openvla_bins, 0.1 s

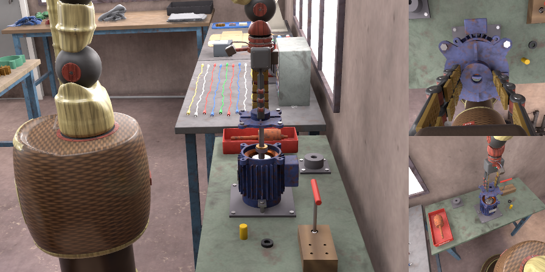R 157 -79 1449, 5 92 39, -8 39 -92, 53. Base. Camera 796, -5 -92 -39

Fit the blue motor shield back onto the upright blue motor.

129 133 130 128 127 128 83 128 128 128
